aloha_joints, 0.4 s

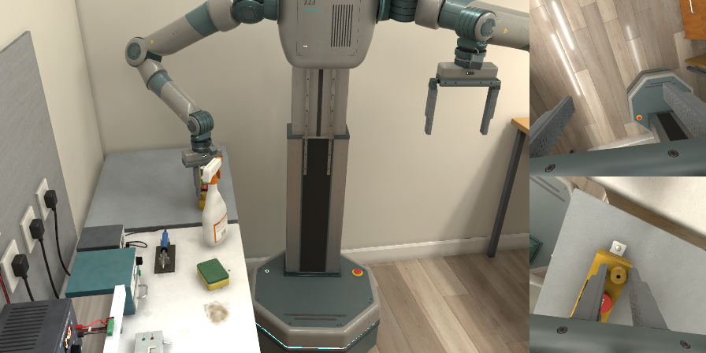R joints -33 63 -27 126 27 -64 25, 189 -406 65, 2 -1 -100, 44 -90 2, 30. L joints 74 57 -66 122 88 -103 63, 501 304 443, 0 0 -100, 0 -100 0, 128. Torso joints 930. Base. Camera 1694 -130 948, -88 -4 -48, -4 100 -1
[1.292, 0.996, -1.158, 2.134, 1.536, -1.800, 1.103, 1.00, -0.574, 1.106, -0.465, 2.205, 0.463, -1.110, 0.442, 0.23, 0.930, 0.000, 0.000, 0.000]

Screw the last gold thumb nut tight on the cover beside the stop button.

[1.292, 0.997, -1.158, 2.135, 1.537, -1.799, 1.103, 1.00, -0.445, 1.196, -0.667, 2.204, 0.434, -1.047, -0.082, 0.23, 0.930, 0.000, 0.000, 0.000]
